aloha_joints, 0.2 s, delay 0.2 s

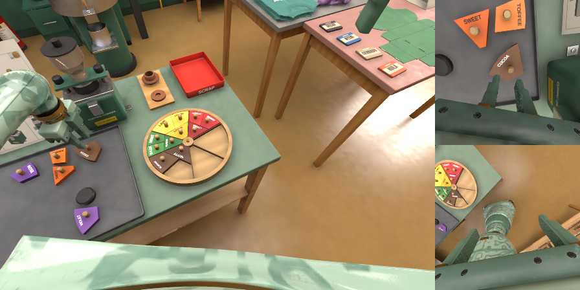R joints 134 46 -92 110 -103 132 -160, 362 -197 1285, 0 0 -100, 0 -100 0, 110. L joints 23 51 -16 92 94 -117 -33, 429 444 876, 1 -2 -100, 99 10 1, 28. Torso joints 375. Base. Camera 122 6 1396, 53 4 -85, 8 -100 0
[0.396, 0.898, -0.273, 1.604, 1.637, -2.047, -0.584, 0.25, 2.346, 0.796, -1.600, 1.919, -1.794, 2.304, -2.789, 1.00, 0.375, 0.000, 0.000, 0.000]

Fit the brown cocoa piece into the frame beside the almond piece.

[0.399, 0.897, -0.267, 1.556, 1.610, -2.020, -0.546, 0.25, 2.346, 0.795, -1.601, 1.919, -1.794, 2.305, -2.790, 1.00, 0.375, 0.000, 0.000, 0.000]
